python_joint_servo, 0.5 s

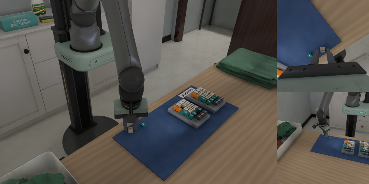R joints 17 49 -3 94 8 45 13, 543 -163 28, -11 9 -99, -61 -79 0, 24. Torso joints 522. Base. Camera 978 -572 596, -57 59 -57, 70 71 2
arm.servo_j([0.293, 0.855, -0.059, 1.639, 0.131, 0.788, 0.222])
arm.gripper.move(0.024)
torso.move(0.522)
base.move(0.000, 0.000, 0.000)

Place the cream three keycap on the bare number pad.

arm.servo_j([0.292, 0.871, -0.057, 1.639, 0.134, 0.770, 0.221])
arm.gripper.move(0.007)
